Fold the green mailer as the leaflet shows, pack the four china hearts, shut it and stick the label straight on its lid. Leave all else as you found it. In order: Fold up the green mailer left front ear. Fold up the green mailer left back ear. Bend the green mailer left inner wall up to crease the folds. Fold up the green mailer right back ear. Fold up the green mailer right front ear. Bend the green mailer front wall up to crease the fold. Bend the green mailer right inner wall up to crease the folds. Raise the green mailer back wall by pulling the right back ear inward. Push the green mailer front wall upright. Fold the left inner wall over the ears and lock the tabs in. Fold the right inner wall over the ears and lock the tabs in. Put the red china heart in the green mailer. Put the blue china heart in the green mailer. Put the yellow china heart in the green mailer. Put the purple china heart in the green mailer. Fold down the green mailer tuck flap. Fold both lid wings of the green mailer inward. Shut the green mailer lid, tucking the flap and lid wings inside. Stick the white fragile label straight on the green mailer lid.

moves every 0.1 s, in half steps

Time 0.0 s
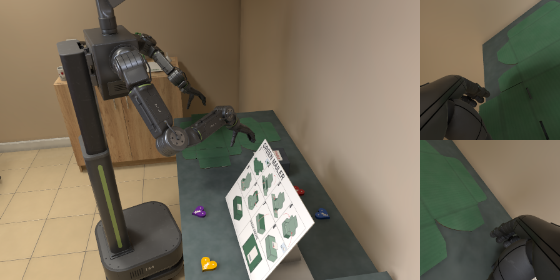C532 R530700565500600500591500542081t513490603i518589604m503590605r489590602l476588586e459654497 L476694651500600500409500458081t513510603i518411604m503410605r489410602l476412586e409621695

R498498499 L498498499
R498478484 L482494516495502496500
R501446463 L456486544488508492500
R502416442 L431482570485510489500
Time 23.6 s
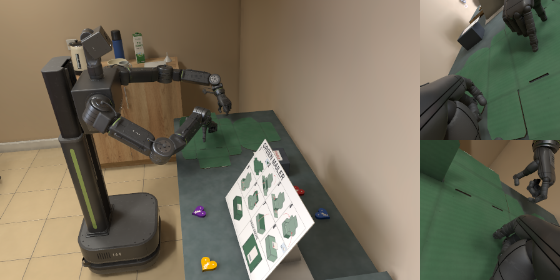C532 R491721616500600499540501592063t513488602i513590603m505537563r491534555l482533551e443688534 L514717663505599490453511588031t513491591i513431592m505463563r492467556l482467550e430664695

L516562503503498499500
L503538497
hold
hold
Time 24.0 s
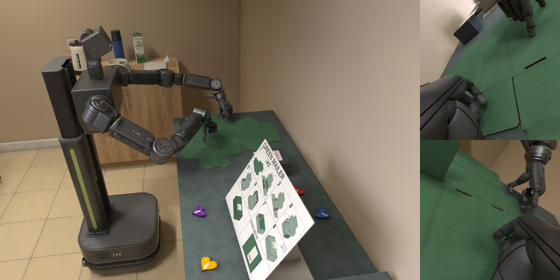C532 R491721616500600499540501592062t513488602i513590603m505537563r491534555l482533551e443688534 L515723663505599490453511588031t513491591i513431592m505463563r492467556l482467550e432668690

hold
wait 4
L502506495
L503512488e505498489
Ri501505497 L503512479
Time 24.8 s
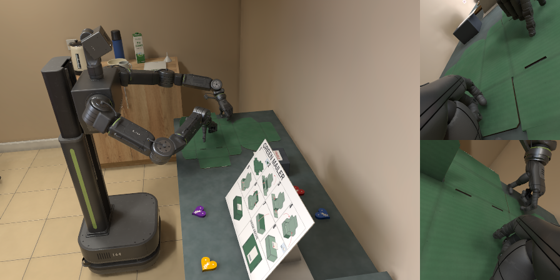C532 R491721616500600499540501592062t512488602i513590603m505537563r491534555l482533551e443688534 L515723662505599491453511587031t513491591i513431592m505463563r492467556l482467550e433668690

L503510475t499500500
L504510477
L503510484
Rt501505501 L501506492t501499500
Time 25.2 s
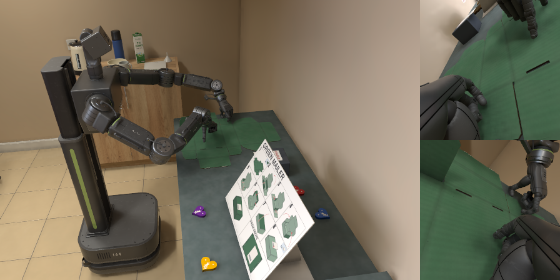C532 R491721616500600499540501592062t512488602i512590603m505537563r491534555l482533551e443688534 L516723660505600491452510587032t512492591i513431592m505463563r492467556l482467550e433667689

Ri502505497 L501500494
L501490494t502498500
L501480494
L500468489t502497499
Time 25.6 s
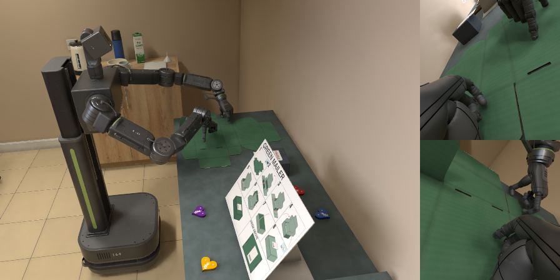C532 R491721616500600499540501592063t513488602i513590603m505537563r491534555l482533551e443688534 L516722660505599491453510587033t512493592i513431592m505463563r492467556l482467550e433667690

L500462485
L503460479
L503466479t503496498
L500480500496498498500
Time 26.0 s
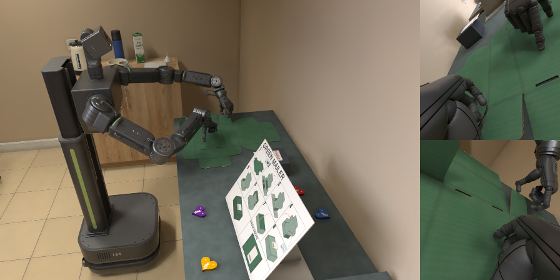C532 R491721616500600499540501592063t513488602i513590603m505537563r491534555l482533551e443688533 L516717659505599491453510587033t511493592i513431592m505463563r492467556l482467550e433664691

L496500523493498497500
L496528533489498495500t503497499
Ri501505497 L497548531489500495500t501500500
Ri501505497 L496554518t499502500
